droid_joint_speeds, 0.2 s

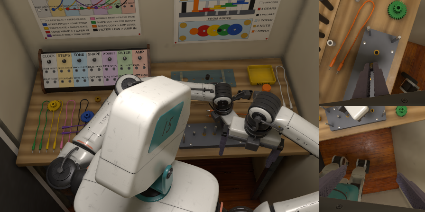R joints 131 58 -90 127 -51 104 -106, 280 -220 269, 0 0 -100, 0 -100 0, 128. L joints 98 -10 -104 65 98 -69 30, 491 -148 63, 14 -15 -98, -70 -71 1, 9. Torso joints 362. Base. Camera -210 -135 1178, 54 20 -82, 30 -95 -3

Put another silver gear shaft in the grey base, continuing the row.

[0.00, 0.00, 0.00, 0.00, 0.00, 0.00, 0.00, 0.00, 0.00, 0.02, 0.01, 0.02, 0.00, 0.01, -0.04, 0.82, 0.000, 0.000, 0.000, 0.00]
